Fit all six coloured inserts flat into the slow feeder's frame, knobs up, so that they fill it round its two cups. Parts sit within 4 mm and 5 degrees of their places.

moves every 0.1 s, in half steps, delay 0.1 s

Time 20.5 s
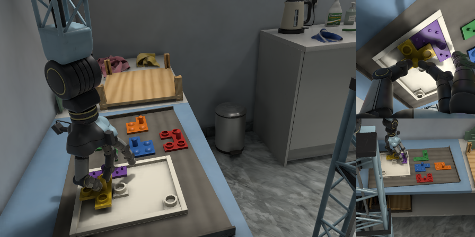C528 R444611381499600503539498592010t500481675i530598675m500515677r470595677e467428369

R501514502
R498512501
R498510501
hold
hold
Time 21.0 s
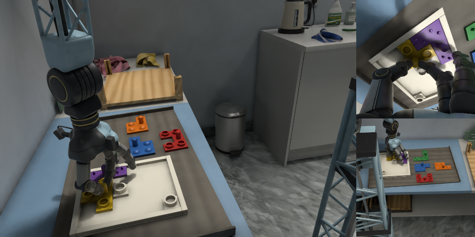C528 R444614381499600503539498592010t500481675i530598675m500515677r470595677e466431369

hold
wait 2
Rt500515494m500477489
Rt500500501m500499500
Rt500499500m500501500
hold
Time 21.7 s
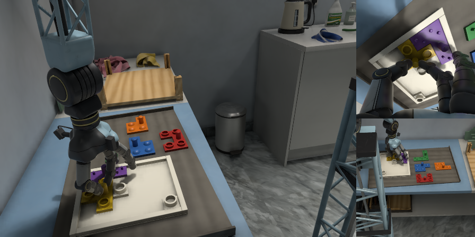C528 R444614381499600503539498592013t500480675i530598675m500516678r470595677e466431369

Rt500499499
Rm500500499
Rt500495500i500502499m500504500r500502499
R500496500t500490500i500514492m500511500r500516491
R500476500t500488501i500516490m500512501r500519489
R501454504t500493501i500515490m500508501r500519488
R502438523t500499500i500512491m500503500r500515489
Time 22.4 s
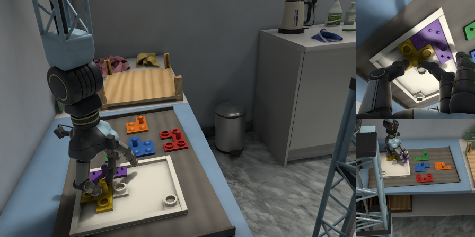C528 R444612381499600503539498592031t500471675i530608670m500525678r470606670e467429369

R507436549500504500500t500501500i500512491r500512491
R509456578500510500500r500509493
R512482598497514499500i500505495
R515498605497518499500i500502498
R514500608500518500500
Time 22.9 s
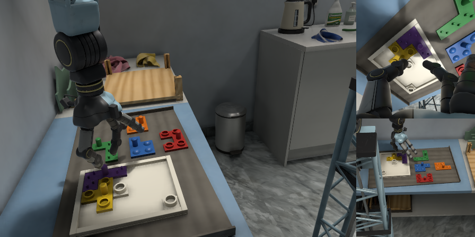C528 R446600396499600502545498589035t500469676i530623658m500528678r470624658e470418381

R513500606500518500500
R513500606498518501500
R515500607498518501500e524506585
R515500607500518500500e524510578
R515500605500518500500e523512568
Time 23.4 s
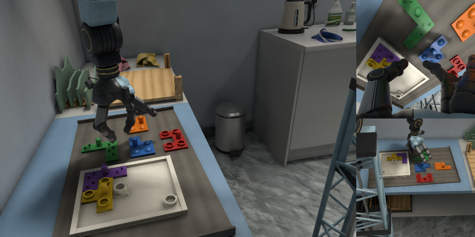C528 R449600426499600501560499580035t500469676i530624657m500528678r470624657e474419404

R512500604498518501500
R513500606498518501500
R514498608500518500500
R515500605500516500500
R513504602500516500500
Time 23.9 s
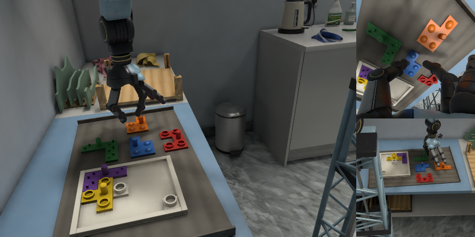C528 R452600455500600500572500569035t500469676i530624657m500528678r470624657e480423421

R514514597500512500500
R510522586500506500500
R507530555
R502530523
R501520504
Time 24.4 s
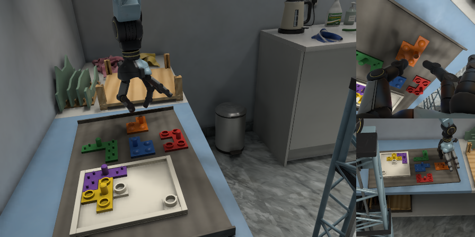C528 R455604478500600499578500562035t500469676i530624657m500528678r470624657e485433433

R500506500
hold
hold
hold
R501512496t500503500m500497500
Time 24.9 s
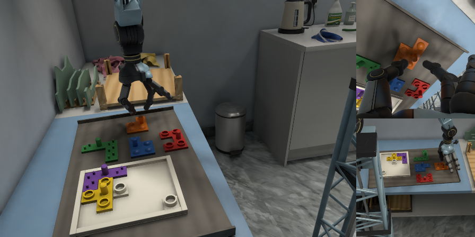C528 R455607479500600500578500562035t500469676i530624657m500528678r470624657e485435433

R501524496t500504500m500496500
R501532496t500504500m500496500
R499532498t500504500m500496500
R499526498t500504500m500496500
R500514500t500504500m500496500
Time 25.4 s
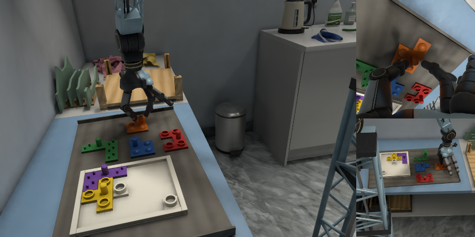C528 R455614478500600500578500563026t500474676i530624657m500524678r470624657e485441433

R500506500t500504500m500496500
Rt500504500m500496500
Rt500504500m500496500
Rt500504500m500496500
Rt500499500m500496500
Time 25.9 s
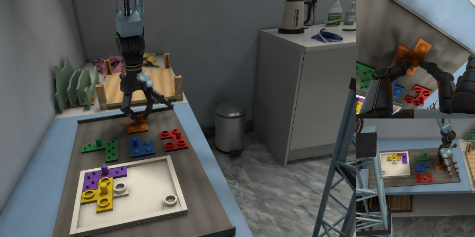C528 R455615478500600500578500563015t500479676i530624657m500518678r470624657e485443434

Rt500504498m500492497
Rt500516493i500494505m500476488r500495504
Rt500527487i500493506m500462478r500493506
Rt500530485i500492506m500459475r500493506
Ri500492506r500492506
R500496500i500492506r500492506
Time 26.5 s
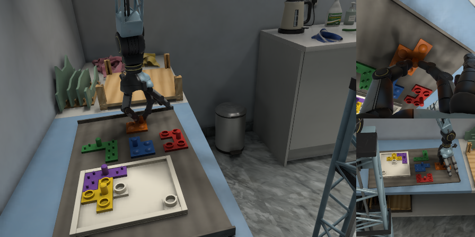C528 R455615478500600500578500563010t500481674i530617663m500515677r470618663e485443434

R500476500t500527487i500492505r500492506
R501452496i500492505r500492505
R501430480500496500500i500492505r500492505
R503426461500490500500i500492505r500494504
R503448433500470500500i500492505r500493504
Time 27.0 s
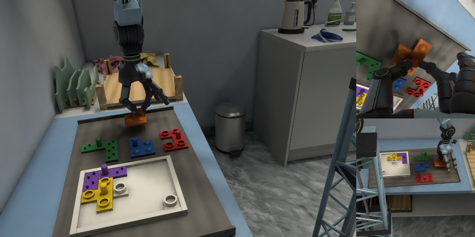C528 R455604475500600500577500564010t500481674i530605671m500516677r470606671e485434432

R505478407500450500500i500492504r500495503
R506494394500438500500r500498501
R505498392499434498500r500498501
R506498394499432498500i500497501
R506500394499432498500
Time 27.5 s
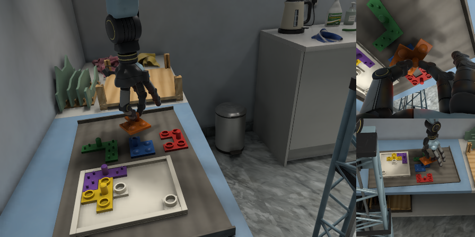C528 R457599449500600501535499594010t500482674i530596676m500516677r470600674e483420425

R508500393499434498500
R506500394499434498500
R505498392500432500500
R508498393500432500500
R508500393499436498500
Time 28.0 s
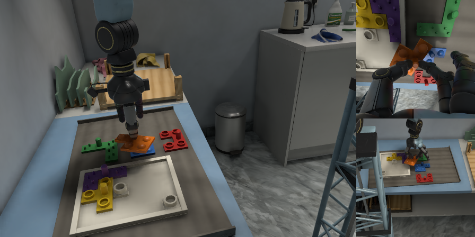C528 R459599420500600501472499596010t500482674i530594676m500516677r470600675e478416412

R506504394499444498500
R504516405499462498500
R506530423500482500500
R503538456500494500500
R501534485
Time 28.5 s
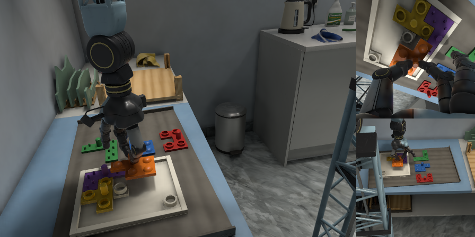C528 R461604396500600502439499579010t500482674i530594676m500515677r470600675e471418392

R499520498
R500506500498500501500
hold
hold
hold
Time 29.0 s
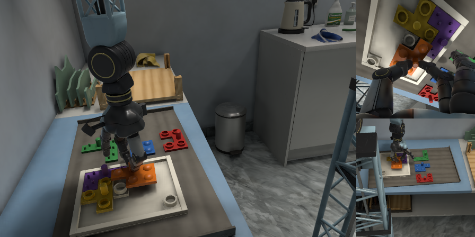C528 R461608395500600501438499579010t500482674i530594676m500516677r470600675e470423391

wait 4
R503506501500496500500
R503514501501492502500
R503518501
R501516502498498501500
R500514500
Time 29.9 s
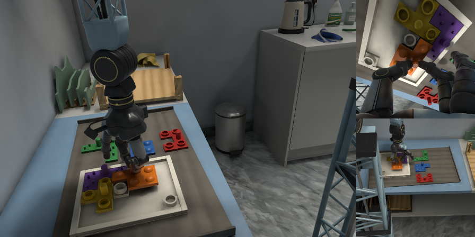C528 R461610395499600501436499577010t500482674i530594676m500516677r470600675e470425392

R500514500
R499514498
R499510498
hold
R498500501
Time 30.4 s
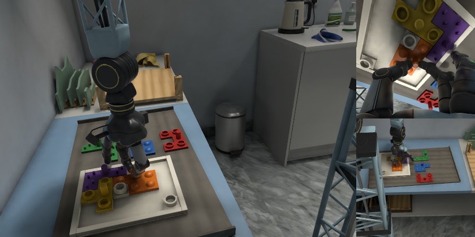C528 R461614395499600500435499576010t500482674i530594676m500515677r470600675e470429393

hold
hold
hold
R500500500t500514494m500478490
Rt500501500m500499500
Rt500499500m500501500
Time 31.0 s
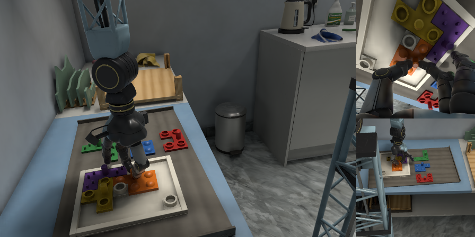C528 R461614395499600500436499576011t500481674i530594676m500516677r470600675e470429393

hold
R500500500t500500499
Rt500499500m500500499
Rt500495500i500502499m500505500r500502499
R500496500t500490500i500515492m500511500r500513492
R500478500t500490501i500520489m500511501r500515491
R503456503t500494501i500520488m500506501r500515490
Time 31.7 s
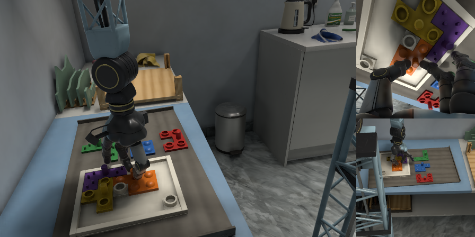C528 R461614395499600500435499576023t500475675i530598675m500522677r470602673e470429393

R512438517500510500500t500498501i500517488r500511491
R522434537500524500500i500511491r500509492
R538456563500542500500i500508494r500510491
R548482580499556498500r500510491
R554498589499564498500r500509492
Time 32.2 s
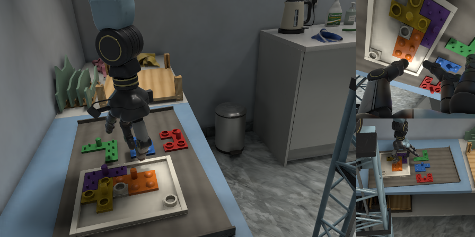C528 R466600403498600501450498587035t500470676i530622659m500528678r470618663e474415400

R554500589498566501500r500505496
R555500586498566501500r500505496
R554498589499564498500r500502498
R554500589499564498500
R553504587500562500500r500501499
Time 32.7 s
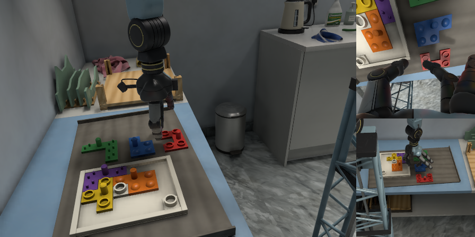C528 R480599427500600500509500600035t500470676i530624657m500528678r470624658e485414426

R549516582500546500500
R540526570500528500500r500503497
R526532542500514500500
R511530517
R503520503r500503497
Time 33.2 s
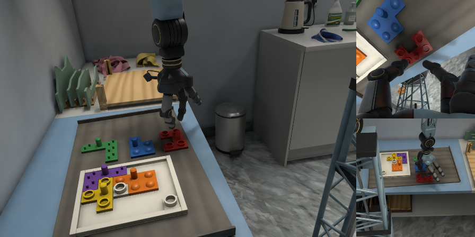C528 R491604447500600500545500589035t500470676i530624657m500528678r470623659e497419446

R500506500
hold
hold
hold
R500512500t500502500m500498500r500502498
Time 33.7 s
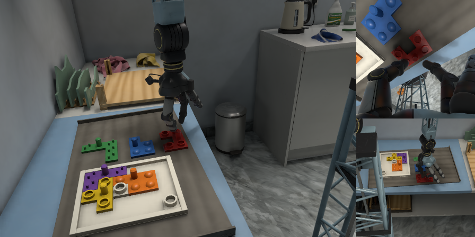C528 R492607447500600500545500589035t500470676i530624657m500528678r470622659e497422447

R502524499t500505500m500495500
R501530497t500505500
R501530497t500505500m500495500r500503497
R500524500t500505500m500495500
R502516499t500505500m500495500
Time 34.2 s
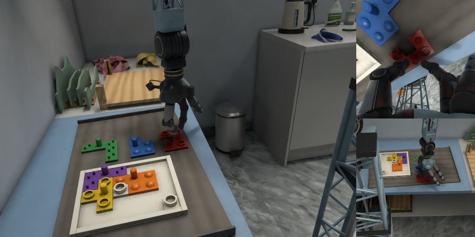C528 R492613447500600500545500589025t500474676i530624657m500523678r470621660e497428447

Rt500505500m500495500
Rt500505500m500495500
R500500500t500500499m500495500
Rt500501499m500499499
Rt500512495i500497502m500483492r500502498
Rt500524490i500494505m500467483r500498501
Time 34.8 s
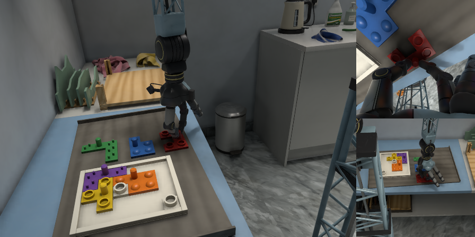C528 R492615447500600500545500589015t500478676i530624657m500517678r470621660e497430448

Rt500531485i500493506m500458475r500495504
Ri500492506r500493505
R500496500i500492506m500458475r500495504
R500476500t500528486i500492506r500497502
R499452496i500492505r500499500
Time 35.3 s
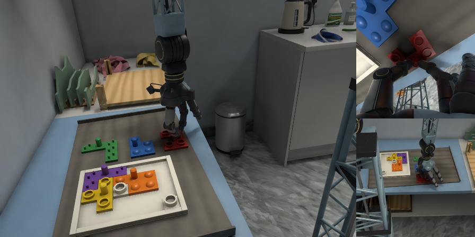C528 R492615447500600500545500589010t500482675i530614665m500516677r470609669e497430448

R492430484500502500500i500492505
R483426464500508500500i500492505r500501499
R466448436499524498500i500492505
R454478415499542498500i500492504
R448496404499554498500i500495502
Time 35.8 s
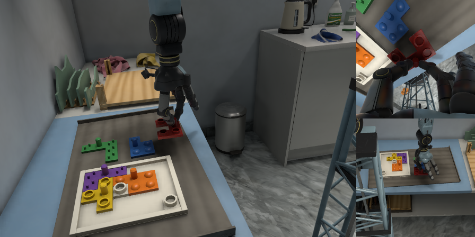C528 R488599439500600500553500585010t500482675i530603673m500516677r470603673e494414440

R450500403499558498500e446500415
R451500405500558500500i500497501
R450500403502558499500
R450500403501560497500
R451498405500558500500
